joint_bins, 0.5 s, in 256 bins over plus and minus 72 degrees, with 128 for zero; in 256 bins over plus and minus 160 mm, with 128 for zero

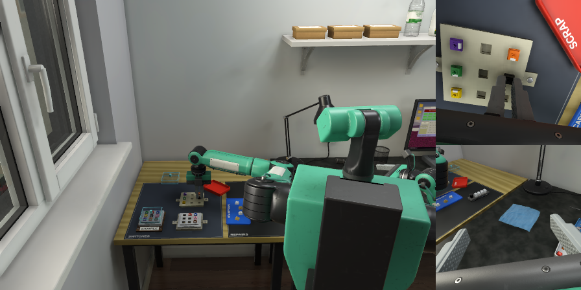R joints 29 34 -19 134 -117 64 -11, 515 -90 245, 51 80 -31, 86 -48 17, 110. L joints 73 -2 86 94 107 94 -70, 473 625 30, 0 0 -100, 34 -94 0, 9. Torso joints 518. Base. Camera -805 72 924, 86 31 -42, 33 -94 -1

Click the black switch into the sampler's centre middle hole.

128 128 128 128 128 128 128 255 128 128 128 128 128 128 128 22 128 128 128 128
